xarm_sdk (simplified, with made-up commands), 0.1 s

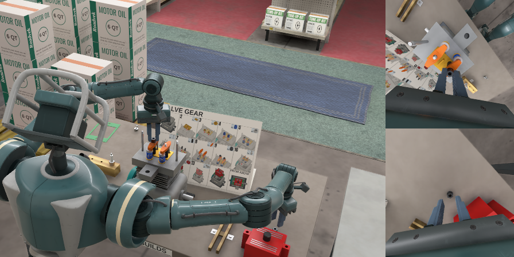R 479 -537 57, 1 0 -100, -60 -80 0, 28. L 442 -67 287, 0 0 -100, -54 84 0, 15. Base. Camera -722 -667 1165, 79 31 -54, 39 -92 5
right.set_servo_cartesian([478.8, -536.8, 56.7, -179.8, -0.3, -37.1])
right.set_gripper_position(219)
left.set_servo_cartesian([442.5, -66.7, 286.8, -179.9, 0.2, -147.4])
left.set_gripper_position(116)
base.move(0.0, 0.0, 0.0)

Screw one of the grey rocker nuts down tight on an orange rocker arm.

right.set_servo_cartesian([478.5, -537.1, 56.6, -179.8, -0.3, -37.1])
left.set_servo_cartesian([440.6, -68.0, 285.8, -179.9, 0.2, -176.9])
left.set_gripper_position(0)
